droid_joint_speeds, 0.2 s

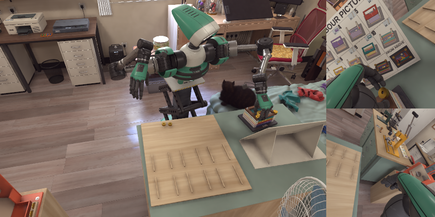R joints 129 102 -68 127 -99 115 -126, 327 -449 309, 0 0 -100, 76 -65 0, 96, tips 15 -12 123, 21 106 124, 4 106 125, -13 107 122, -28 104 102. L joints 124 52 -114 108 72 -55 54, 578 161 102, 0 0 -100, -98 18 0, 28, tips 15 -25 124, 24 -68 125, 6 -69 125, -10 -40 66, -22 -39 59. Torso joints 189. Base. Camera 1133 -711 925, -68 32 -66, 42 91 0

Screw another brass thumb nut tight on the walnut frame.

[0.00, 0.01, 0.00, 0.00, 0.00, 0.00, -0.01, 0.00, 0.000, 0.000, 0.000, 0.000, 0.000, 0.000, 0.000, 0.000, 0.000, 0.000, 0.000, 0.000, 0.000, 0.000, 0.000, -0.08, -0.59, 0.12, -0.10, -0.41, -1.39, 2.33, 0.70, 0.000, 0.000, 0.000, 0.000, 0.000, 0.000, 0.000, 0.000, 0.000, 0.000, 0.000, 0.000, 0.000, 0.000, 0.000, 0.000, 0.000, 0.000, 0.00]
